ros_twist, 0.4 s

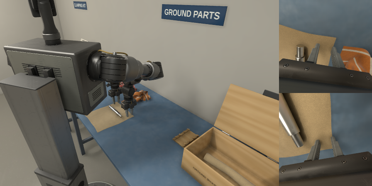R 462 -143 14, 0 0 -100, 84 -54 0, 31. L 572 23 27, 0 0 -100, 84 -54 0, 34. Base. Camera -505 -580 803, 82 30 -49, 34 -94 -1

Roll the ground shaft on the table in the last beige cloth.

right_twist: {linear: {x: 0.000, y: 0.000, z: 0.000}, angular: {x: 0.00, y: 0.00, z: 0.00}}
right_gripper: {position: 0.031}
left_twist: {linear: {x: -0.002, y: 0.000, z: -0.024}, angular: {x: 0.00, y: 0.00, z: 0.00}}
left_gripper: {position: 0.034}
cmd_vel: {linear: {x: 0.000, y: 0.000}, angular: {z: 0.000}}
